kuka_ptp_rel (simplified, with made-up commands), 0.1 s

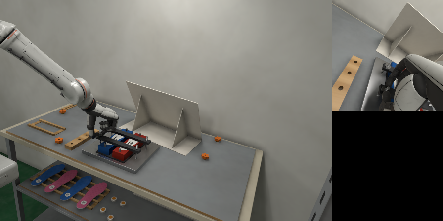R joints 41 3 130 48 24 -80, 490 -258 82, 1 1 -100, 97 -23 1, 5, tips 24 46 155, 26 83 157, 9 62 96, -14 59 85, -30 57 77. Torso joints 501. Base. Camera -339 -911 683, 85 36 -39, 43 -90 11

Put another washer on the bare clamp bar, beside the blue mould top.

GRIP(0.0)
